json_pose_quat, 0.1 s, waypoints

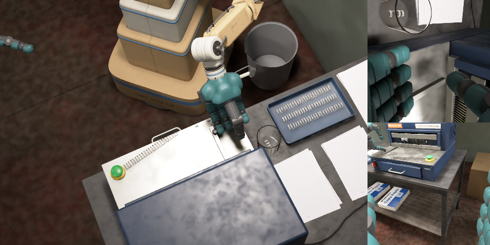R 679 -195 1029, 33 92 -21, 93 -36 -7, 156, tips 0 -96 181, 43 93 184, 14 93 184, -14 93 184, -43 93 184. L 597 554 955, 47 48 -75, 54 52 67, 51, tips 0 40 180, 43 -37 184, 14 -37 184, -14 -37 184, -43 -37 184. Camera 1274 831 2677, -34 -23 -91, -37 92 -10
{"right": {"position": [0.679, -0.195, 1.029], "rotation": [0.377, -0.654, -0.424, -0.501], "gripper": 0.156, "thumb": [0.000, -0.096, 0.181], "index": [0.043, 0.093, 0.184], "middle": [0.014, 0.093, 0.184], "ring": [-0.014, 0.093, 0.184], "little": [-0.043, 0.093, 0.184]}, "left": {"position": [0.597, 0.554, 0.955], "rotation": [0.131, 0.363, 0.861, 0.332], "gripper": 0.051, "thumb": [0.000, 0.040, 0.180], "index": [0.043, -0.037, 0.184], "middle": [0.014, -0.037, 0.184], "ring": [-0.014, -0.037, 0.184], "little": [-0.043, -0.037, 0.184]}}

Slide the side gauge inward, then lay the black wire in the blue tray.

{"right": {"position": [0.679, -0.196, 1.029], "rotation": [0.377, -0.653, -0.424, -0.501]}, "left": {"position": [0.615, 0.535, 0.954], "rotation": [0.136, 0.363, 0.858, 0.337], "index": [0.043, -0.037, 0.183], "middle": [0.014, -0.037, 0.183], "ring": [-0.014, -0.037, 0.183], "little": [-0.043, -0.037, 0.183]}}
